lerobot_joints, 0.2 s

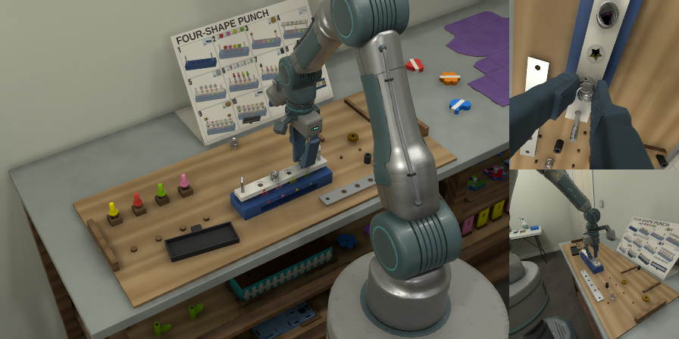R joints 17 25 116 -1 39 83, 487 -146 90, 0 -1 -100, 99 -16 0, 19. Torso joints 191. Base. Camera -482 761 1174, 60 -47 -65, -64 -77 -4
{"j1.pos": 17.4, "j2.pos": 25.4, "j3.pos": 115.7, "j4.pos": -1.2, "j5.pos": 38.6, "j6.pos": 82.9, "grip.pos": 22, "t1.pos": 190.8, "forward.pos": 0.0, "left.pos": 0.0, "turn_left.pos": 0.0}

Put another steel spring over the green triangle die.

{"j1.pos": 15.2, "j2.pos": 25.5, "j3.pos": 116.5, "j4.pos": -7.7, "j5.pos": 37.4, "j6.pos": 90.2, "grip.pos": 0, "t1.pos": 190.8, "forward.pos": 0.1, "left.pos": 0.0, "turn_left.pos": 0.0}
